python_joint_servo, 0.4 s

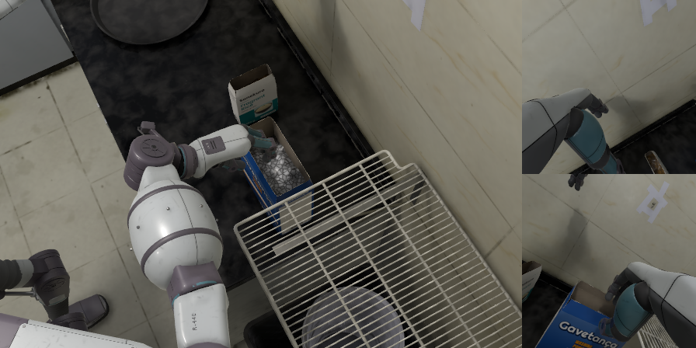R joints 112 44 -106 129 -163 87 -78, 688 -96 267, 39 -6 -92, 91 -11 39, 38, tips 21 29 153, 30 87 154, 6 87 154. L joints 96 34 -44 96 47 -99 40, 833 174 477, 0 0 -100, -100 0 0, 119, tips 21 13 152, 30 -130 154, 6 -130 154. Torso joints 469. Camera 523 -638 1411, 13 40 -91, 89 -45 -7
right.servo_j([1.949, 0.765, -1.847, 2.243, -2.836, 1.517, -1.359])
right.gripper.move(0.038)
right.move_thumb(0.021, 0.029, 0.153)
right.move_index(0.030, 0.087, 0.154)
right.move_middle(0.006, 0.087, 0.154)
left.servo_j([1.670, 0.590, -0.769, 1.676, 0.821, -1.730, 0.696])
left.gripper.move(0.119)
left.move_thumb(0.021, 0.013, 0.152)
left.move_index(0.030, -0.130, 0.154)
left.move_middle(0.006, -0.130, 0.154)
torso.move(0.469)

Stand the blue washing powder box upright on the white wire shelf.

right.servo_j([2.157, 0.654, -2.223, 2.193, -2.861, 1.405, -1.069])
right.gripper.move(0.033)
right.move_thumb(0.021, 0.032, 0.152)
right.move_index(0.030, 0.084, 0.154)
right.move_middle(0.006, 0.084, 0.154)
left.servo_j([1.669, 0.589, -0.770, 1.677, 0.821, -1.730, 0.697])
